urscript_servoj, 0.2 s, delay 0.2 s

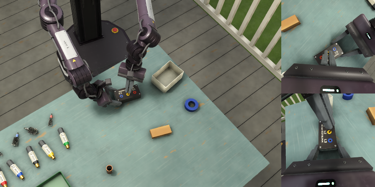R joints 83 18 -94 24 -69 45 -162, 678 -152 787, 7 68 -73, 99 -12 -1, 60. L joints 87 -19 -41 4 -63 -38 -130, 694 -99 840, 28 -27 -92, -68 -73 0, 3. Torso joints 595. Camera 1333 -458 2116, -41 27 -87, 45 89 7
servoj([1.4462, 0.3160, -1.6397, 0.4150, -1.2047, 0.7830, -2.8259]) # right
rq_move(116) # right
servoj([1.5112, -0.3380, -0.7187, 0.0751, -1.0946, -0.6648, -2.2736]) # left
rq_move(248) # left
set_torso([0.595])

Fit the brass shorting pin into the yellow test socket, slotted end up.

servoj([1.4233, 0.4090, -1.5466, 0.5850, -1.1885, 0.6729, -2.7719]) # right
rq_move(139) # right
servoj([1.5031, -0.2709, -1.0112, 0.2592, -1.2121, -0.4436, -2.0048]) # left
rq_move(255) # left
